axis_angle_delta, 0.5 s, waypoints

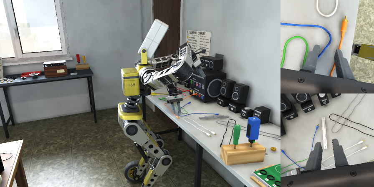R 374 -221 338, 57 0 -82, 0 -100 0, 23. L 267 -51 20, 6 -47 -88, -99 -14 0, 33. Base. Camera -223 -1508 698, 14 93 -33, 99 -16 -4

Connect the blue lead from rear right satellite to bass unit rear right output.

right position: 0.0 0.0 0.0
left position: -0.2 1.8 3.2; gripper: 3.4
base: 0.0 0.0 0.0
